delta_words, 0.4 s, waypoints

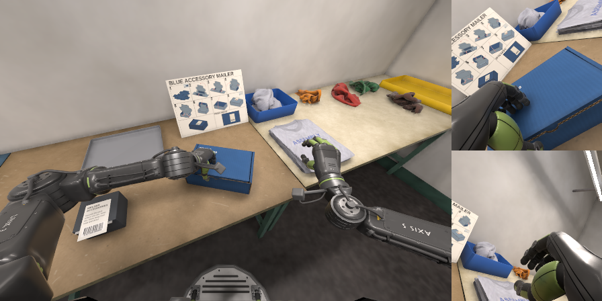R 272 385 367, 0 57 82, 12 -81 57, 26, tips 15 26 125, 21 67 125, 4 67 125, -12 68 122, -27 70 109. L -61 483 362, 12 99 10, -20 12 -97, 63, tips 15 -9 124, 21 -86 125, 4 -88 125, -12 -86 121, -27 -88 110. Base. Head 0 46. Camera 584, 0 72 69, 100 0 0

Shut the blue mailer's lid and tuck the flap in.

R right 0 tipaway 0 open 1t500500500i500500499m500500500r500500500l500500500 L down 6 near 3 tipnear 7 tipleft 1 close 2t500500500i500501500m500504500l500500500 B500500500
